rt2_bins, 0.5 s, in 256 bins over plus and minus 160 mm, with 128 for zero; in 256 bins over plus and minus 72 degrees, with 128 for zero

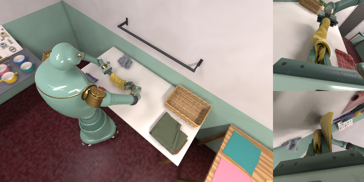R 456 -76 78, 0 94 -34, -97 9 23, 17. L 450 68 75, 0 -94 -35, -96 -10 25, 17. Base. Camera -123 -658 1288, 42 29 -86, 64 -76 6

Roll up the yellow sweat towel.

0 109 129 114 123 128 128 226 109 127 115 134 128 128 226 128 128 128
